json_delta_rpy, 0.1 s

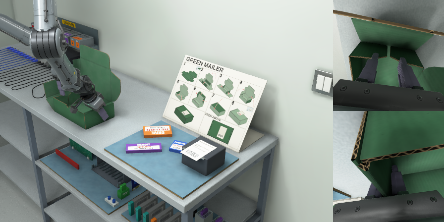R 230 -197 878, 46 9 -88, -17 98 1, 18. L 168 36 929, 3 -14 -99, 98 18 1, 44. Base. Camera -453 -1580 1701, 53 71 -47, 80 -60 1

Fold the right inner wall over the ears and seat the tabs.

{"right": {"position": {"x": 0.5, "y": 0.0, "z": -0.4}, "rotation": {"roll": -0.1, "pitch": 0.2, "yaw": 0.0}, "grip": 0.09}}
